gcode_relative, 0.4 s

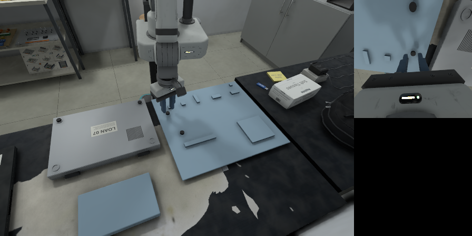R 478 -34 50, 0 0 -100, 43 -90 0, 26. Base. Camera 942 -93 536, -64 13 -76, 17 99 3

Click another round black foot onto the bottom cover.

G91 G1 X-0.1 Y0.1 Z-14.4
